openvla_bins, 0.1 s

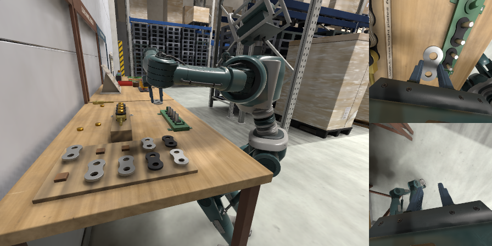R 305 -314 1347, -5 94 34, 63 -23 74, 38. L -138 -115 835, 7 93 37, 94 -18 29, 34. Base. Camera 307, 4 -94 -33

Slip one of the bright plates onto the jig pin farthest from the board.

128 128 128 128 128 128 88 132 123 146 127 130 128 0 128 128 128
